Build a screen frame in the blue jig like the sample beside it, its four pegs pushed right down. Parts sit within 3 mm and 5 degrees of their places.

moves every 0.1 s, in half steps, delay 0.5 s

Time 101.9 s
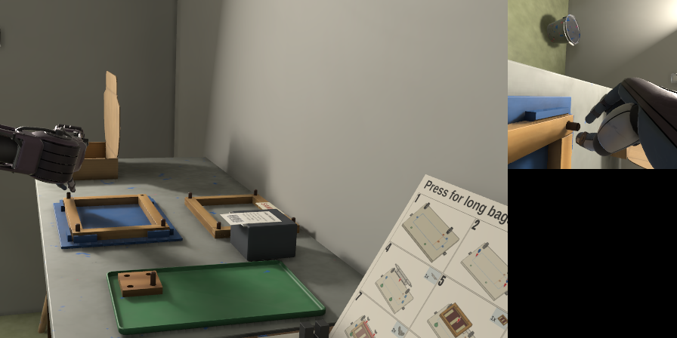C513 R386605641528581552413499550007t513525605i514554606m505537556r492535550l482534545e407566544

R553500402498524498500m500500502l500500501
R553500402498526500500
R551500402500526500500
R552500400500524498500l500501501e493492396
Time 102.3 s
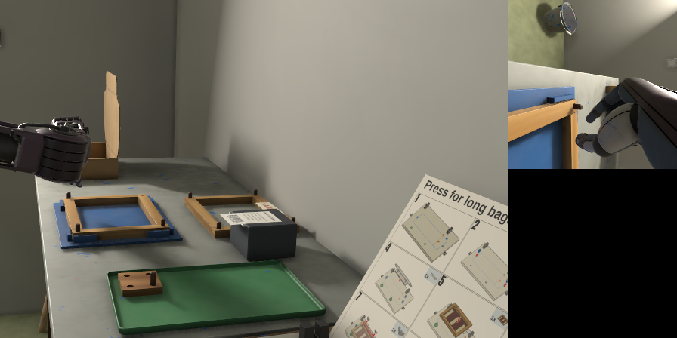C513 R395600625535581547421498561009t513525605i513555606m506537560r492534554l482533548e415562527

R553500402498524498500
R555500404498524500500
R555500404500526500500
R553500402500524500500
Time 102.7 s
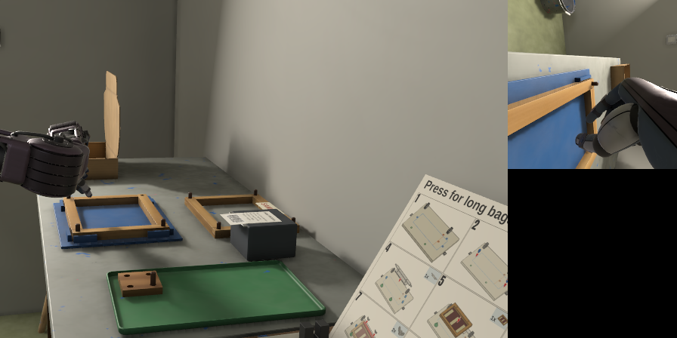C513 R408600602544581539434499576009t513525605i513555606m506537562r492534555l482532550e417563501

R551500404498524498500
R553500404498524498500
R553500406500524498500
R555500402500526500500
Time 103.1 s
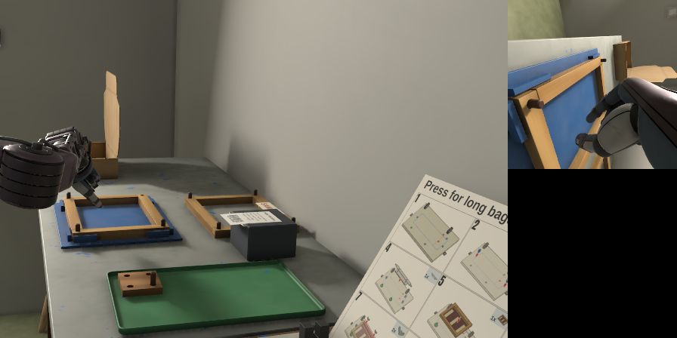C513 R418600584550581532446499584009t513525605i513555606m506537562r492534555l482533550e415562485

R555500402500526500500
R555500404498526500500
R553498406500524498500
R553498404500524498500e458476456
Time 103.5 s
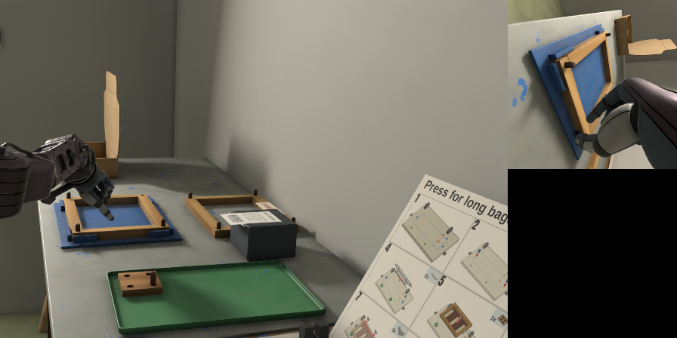C513 R429600564555580523461500592009t513525605i513555606m506537562r492534555l482533550e407560468

R553500404500524498500e461476462
R552502408498524500500e464486467
R537516433498518500500
R520528462
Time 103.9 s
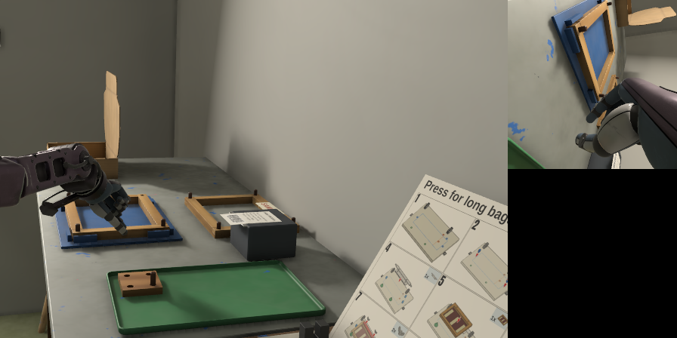C513 R440600543558580513478499598009t513525605i513555606m506537562r492534555l482533550e398557454

R508524487500504498500
R502510498
R498502502
hold
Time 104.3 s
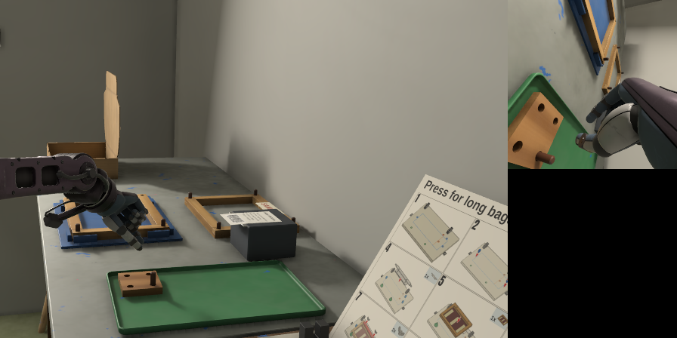C513 R451600523560580503495500600009t513525605i513555606m506537562r492534555l482533550e390553446

hold
hold
hold
R499498504
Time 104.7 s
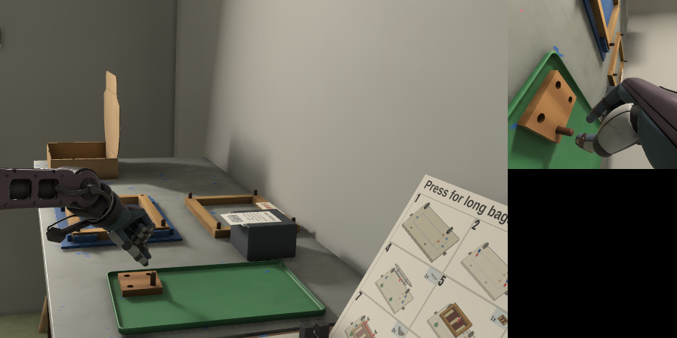C513 R454604518560580501500500600009t513525605i513555606m506537562r492534555l482533550e388555445

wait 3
R506514499
R514530498
R516538499500500502500
R510534500
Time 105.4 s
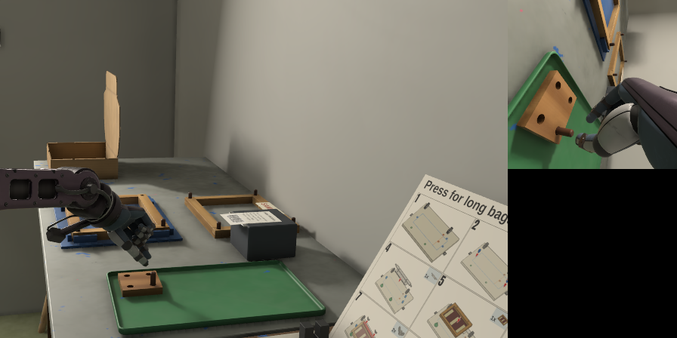C513 R454604518560580500500500600009t513525605i513555606m506537562r492534555l482533550e389555445

R504520501
hold
hold
hold
Rt500505500i501494500
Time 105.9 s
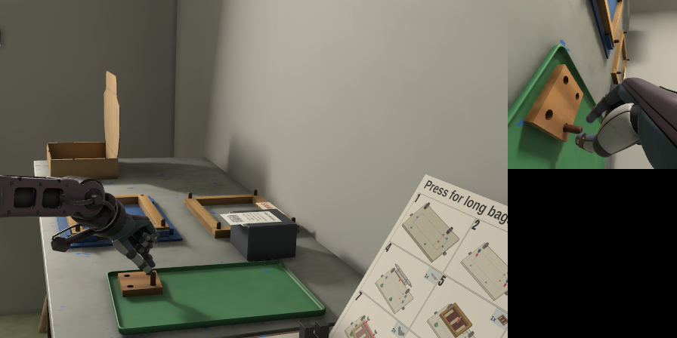C513 R457609518560580501500500600009t513525605i513555606m506537562r492534555l482533550e390556447

hold
Rt500505500i501494500
Rt500502499i500497499
Rt500507498i501493498m500499499r500500499l501500498
Rt500509497i501491497m500500497r500500497
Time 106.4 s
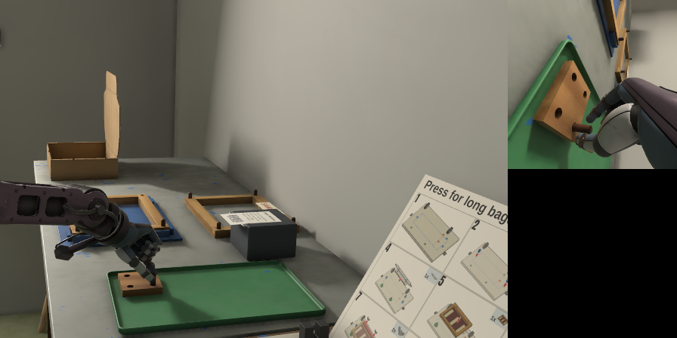C513 R457612518560580501500500600009t513525605i513555606m506537562r492534555l482533550e391557447

R498488502t500507498i501493498l501500498
R498468502t501508498i501493498m500500497l500500498
R501448504m500500497r500500498l500500498
R503430508i501492497r500500498l500500498
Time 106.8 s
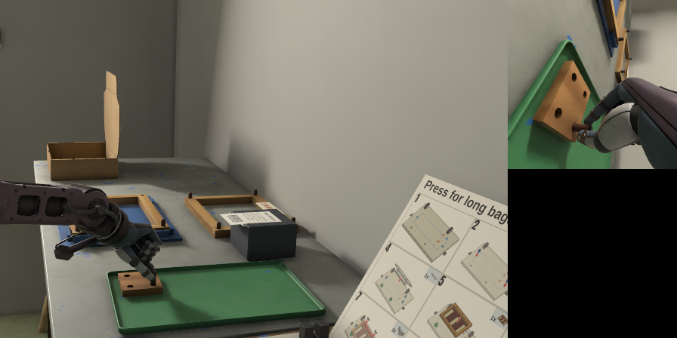C513 R457612518560580501500500600002t513529604i514549605m506537562r492534555l482533550e390557447

R508436513500502502500m500500497r500500498l500500498
R516458522r500500498
R518482521502500502500m500500498r499500498l500500498
R511494514t501509497m500500498
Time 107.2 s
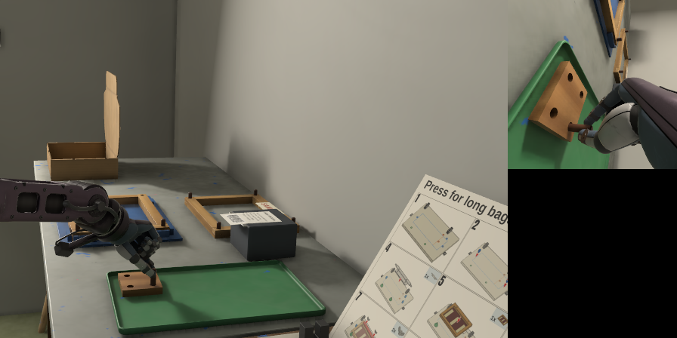C513 R457609518560580501499500600000t513530604i514548605m506537559r492533553l483533548e390556447

hold
Rm500501498r500501499l500501499
R496500503
hold
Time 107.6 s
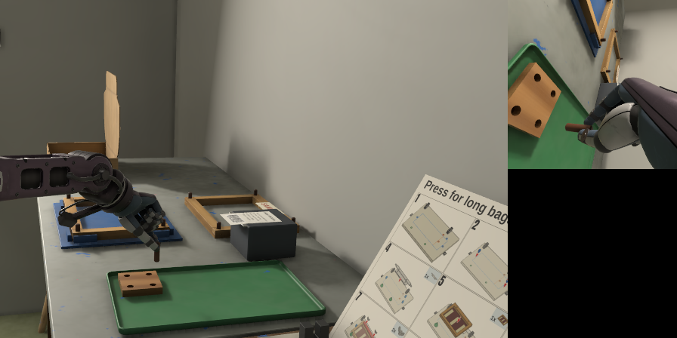C513 R459598520559581500500499600000t513530604i513548605m506537556r492533550l482533546e392553448

hold
hold
Rr500501499l500501499 B500502506
B501505517
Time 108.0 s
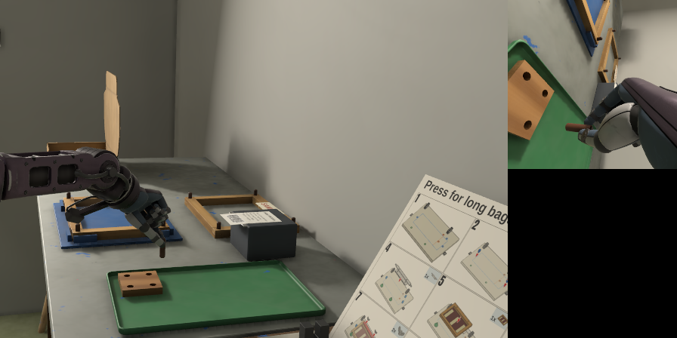C513 R461597521559581501500498600000t513530604i513548605m506537554r492533549l482534544e393553449

B502509531
B503513543
Rr500501500 B503517554
B503520564
B503521570
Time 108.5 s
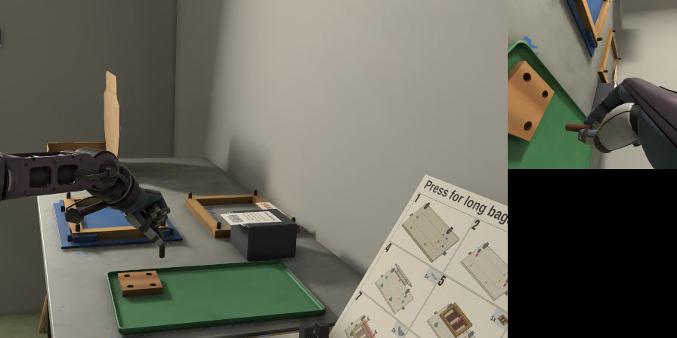C513 R461597522559581502500498600000t513530604i513548605m506538553r492534548l482535543e394553449

B504523576
B504524579
B504524580
B503524578
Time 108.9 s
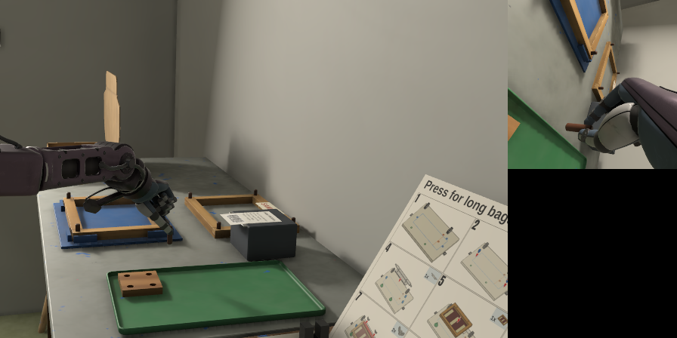C513 R462597544558581509488498599000t513530604i513548605m506538553r492535547l481535543e404553464

B503523575
B503521569
B503519562
B503516552
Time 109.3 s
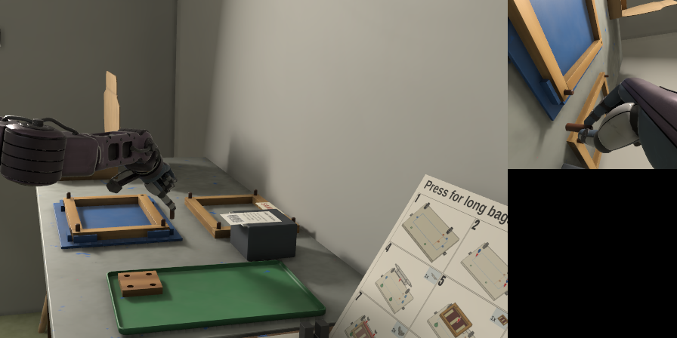C513 R456598591554581522464498593000t513530604i513548605m506538553r492536547l481535543e420553503

B502513543
B502508529
B501505517
hold
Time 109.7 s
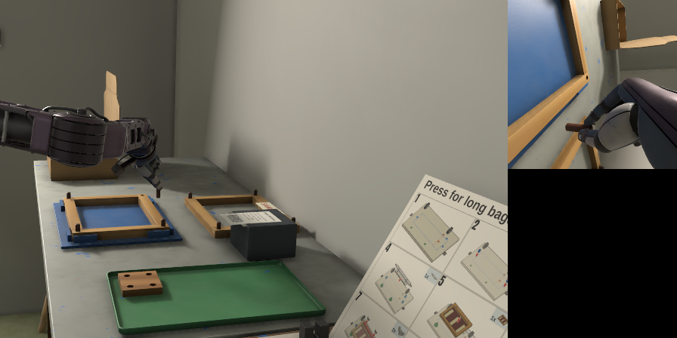C513 R443597625549581532447499585000t513530604i513548605m506538553r492536547l481535543e424553527

hold
hold
hold
hold
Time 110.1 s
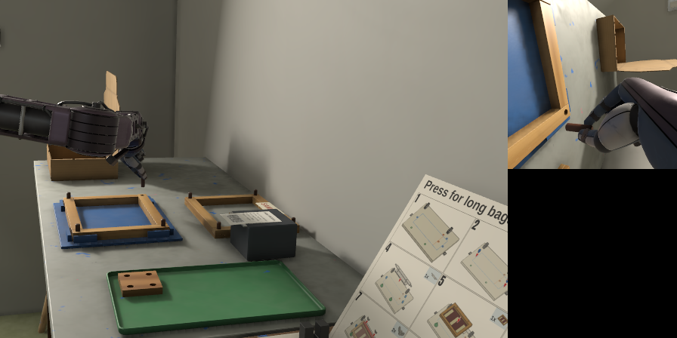C513 R430597647545581538436499577000t513530604i513548605m506538553r492536547l481535543e425553548

R497498517500500502500
R495500533
R495512545501500504500
R495524545499500504500
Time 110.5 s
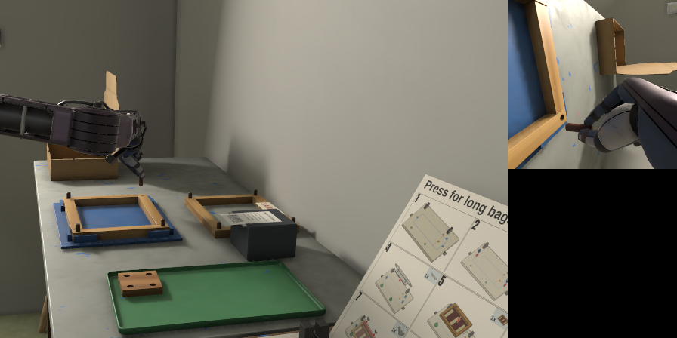C513 R430597647544581539436498577000t513530604i513548605m506538553r492536547l481535543e425553548

R497530531
R496528515
R498518502
hold
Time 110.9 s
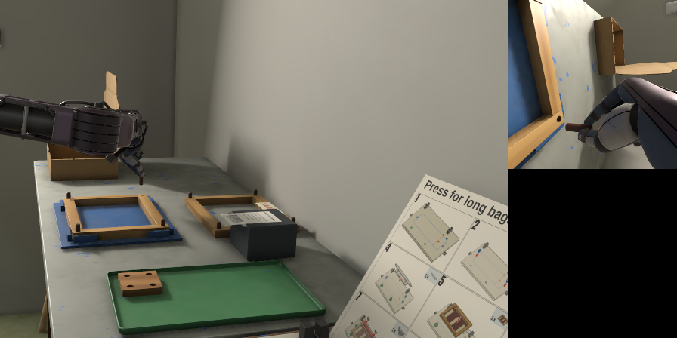C513 R430597650543581539436498577000t513530604i513548605m506538553r492536547l481535543e425554551

hold
hold
R498506500496498503500
R498512502492498503500
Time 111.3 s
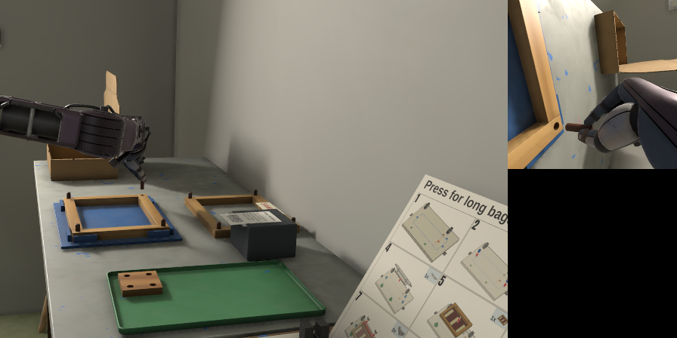C513 R430603657542582538436497577000t513530604i513548605m506538553r492536547l481535543e425557558

R498516502
R498516500496500501500
hold
hold
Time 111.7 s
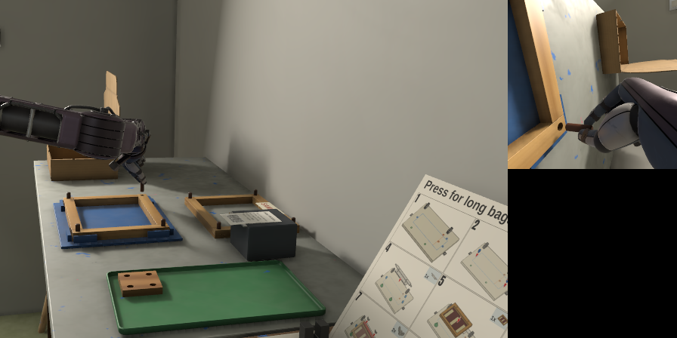C513 R430604657541583538436497577000t513530604i513548605m506538553r492536547l481535543e425557558

R498500500
hold
hold
R498506500
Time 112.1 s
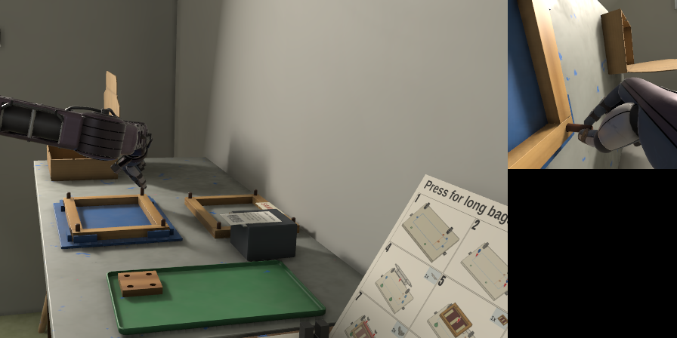C513 R430607657540585535435499576000t513530604i513548605m506538553r492536547l481535543e425558560

R498514500
R496518501
R496516501
R498510500
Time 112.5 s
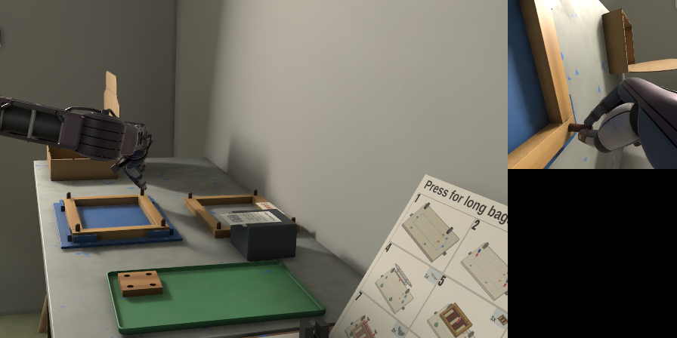C513 R430608657540585535435499576000t513530604i513548605m506538553r492536547l481535543e425558560

Rt502509497
hold
hold
Rt501505499i500496499
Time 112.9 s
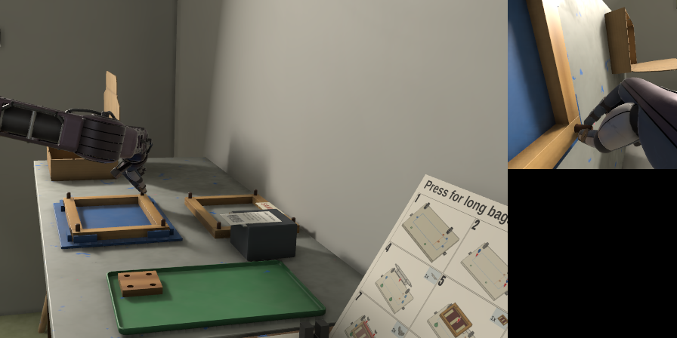C513 R430610657540585535435499576000t512530604i513548605m506538553r492536547l481535543e425559560

R498498502t499500500i500499500
Rt500498500i500502500
R498494500t500496500i500504500
R498478500i499504500
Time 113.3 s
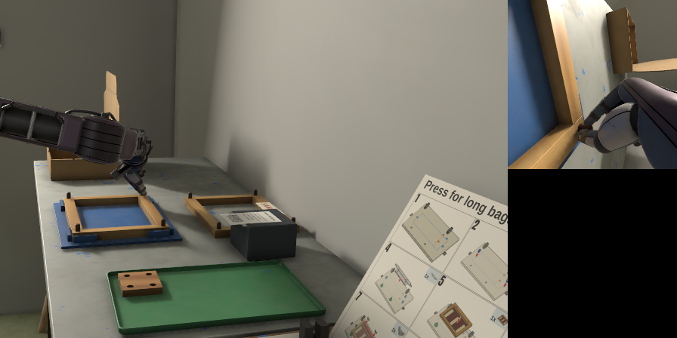C513 R430611657540585535435499576000t513530604i513547605m506538553r492536547l481535543e425560560

R495458497
R484438488i499502500m500500503r500498502l500500502
R472428478i500502500m500499506r500498505l501498504
R462428468m500497505r500498505l500499503
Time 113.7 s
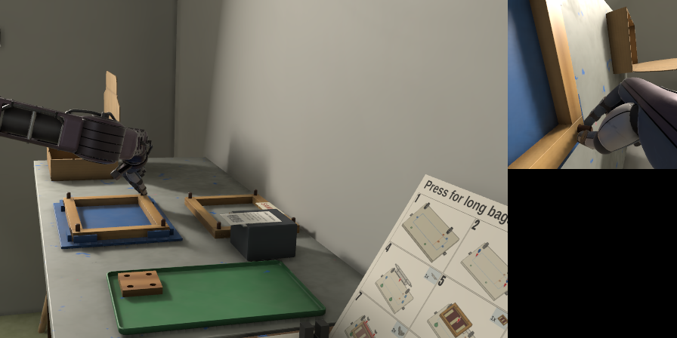C513 R430611657540585535435499576003t512527605i513548605m506538553r492536547l481535543e425560561

R458434464i500501500m500499505r500500503l500499504e502466461
R463450470m499501503r500500502l500499503
R474466480m499501503r500500503l501499503
R486482490r500500502
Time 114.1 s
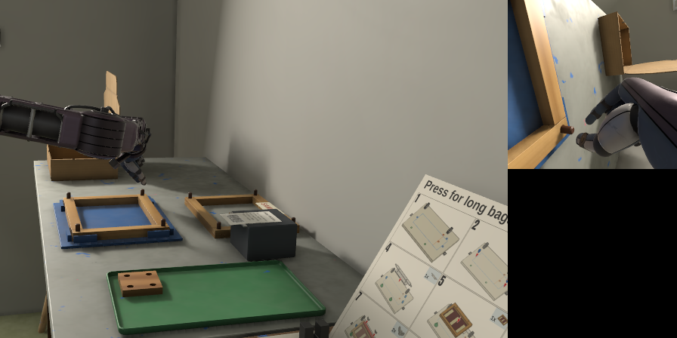C513 R428602656540585535435499576007t512525605i513552605m506538554r492535548l481535544e425557559

Rr500500502
Rm500500501
R498500500
hold
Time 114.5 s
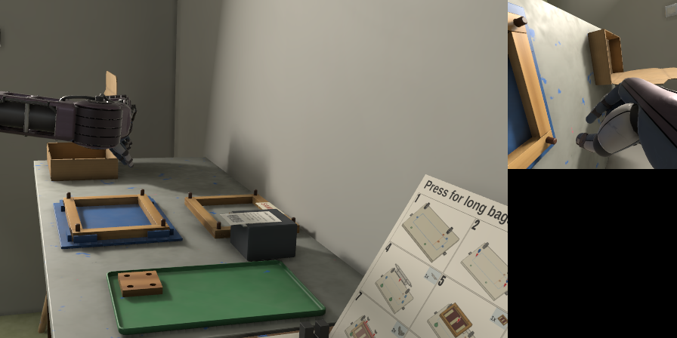C513 R421590649540584535435499576008t513525605i513554605m505537560r492534553l482533548e426551552

hold
hold
hold
hold
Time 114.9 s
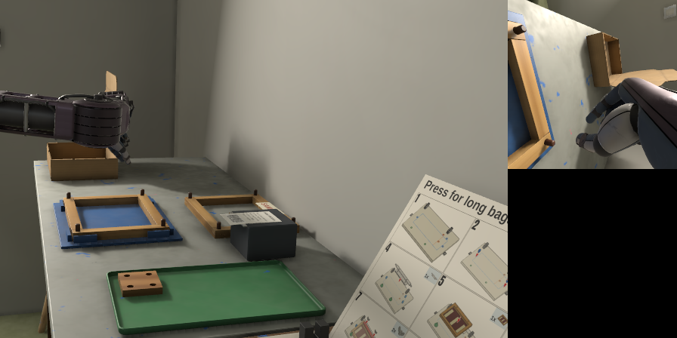C513 R420589648540585535435499576008t513525605i513554605m505537562r492533555l482533550e426550551

hold
hold
hold
hold
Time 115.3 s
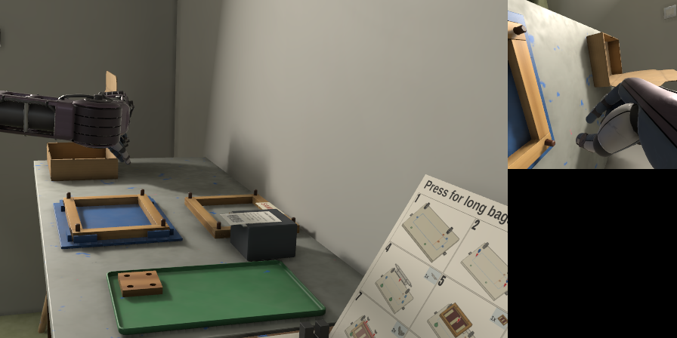C513 R420589648540585535435499576008t513525605i513554605m505537562r492533555l482533550e425550551

hold
hold
hold
hold
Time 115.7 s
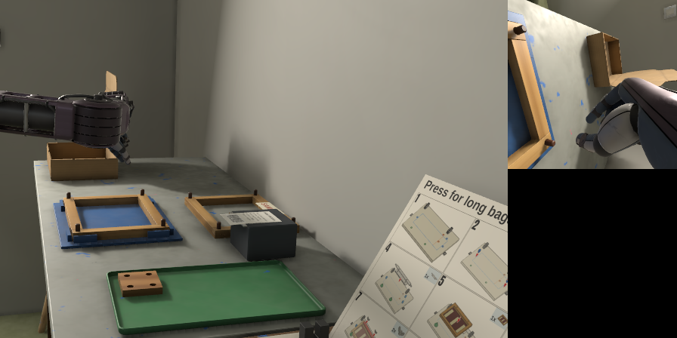C513 R420589648540585535435499576008t513525605i513554605m505537562r492533555l482533550e425550551

done
